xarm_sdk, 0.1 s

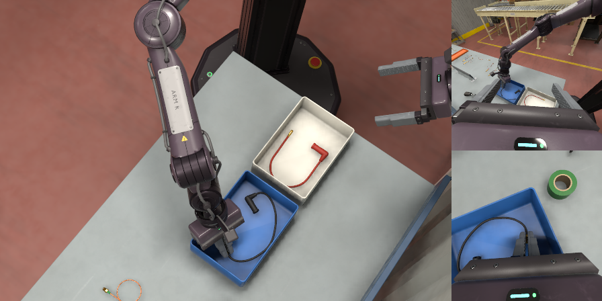R 690 -285 26, 40 21 -89, 46 -89 0, 5. L 531 17 415, -20 -84 -50, -93 32 -18, 110. Camera 1073 -439 1610, -36 11 -93, 15 99 6
right.set_servo_cartesian([690.2, -285.1, 26.1, -179.7, -26.9, 27.3])
right.set_gripper_position(38)
left.set_servo_cartesian([531.4, 17.5, 414.8, -160.1, -57.9, -126.2])
left.set_gripper_position(850)

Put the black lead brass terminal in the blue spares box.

right.set_servo_cartesian([690.2, -284.8, 25.8, -179.7, -26.9, 27.6])
right.set_gripper_position(192)
left.set_servo_cartesian([531.5, 17.4, 414.7, -160.0, -57.9, -126.2])
